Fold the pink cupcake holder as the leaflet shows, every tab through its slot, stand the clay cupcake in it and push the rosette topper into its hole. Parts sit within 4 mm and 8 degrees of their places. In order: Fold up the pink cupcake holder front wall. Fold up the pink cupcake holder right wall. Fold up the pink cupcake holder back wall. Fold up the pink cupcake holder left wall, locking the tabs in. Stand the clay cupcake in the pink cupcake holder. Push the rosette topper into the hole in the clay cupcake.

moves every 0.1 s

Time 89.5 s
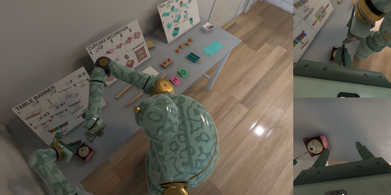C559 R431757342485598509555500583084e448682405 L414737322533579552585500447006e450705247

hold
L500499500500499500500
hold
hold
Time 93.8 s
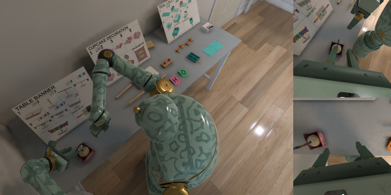C559 R439745345485598509555500583084e453674411 L413730311533577554585500448030e451701240

R501499500
hold
hold
hold
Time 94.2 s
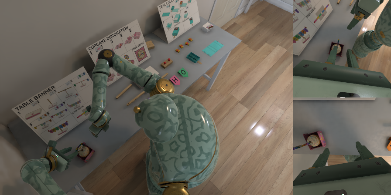C559 R439745345485598509555500583084e453674410 L413730311533577554585500448030e451701240

hold
hold
hold
hold
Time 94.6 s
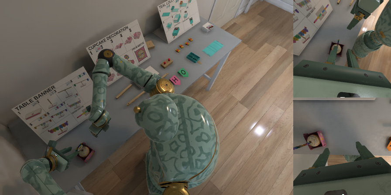C559 R439745345485598509555500583084e453674410 L413730311533577554585500448030e451701240

hold
hold
hold
hold
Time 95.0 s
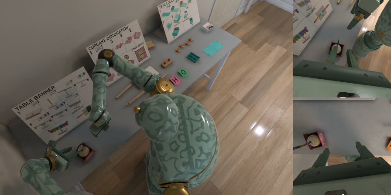C559 R439745345485598509555500583084e453674410 L413730311533577554585500448030e451701240

done
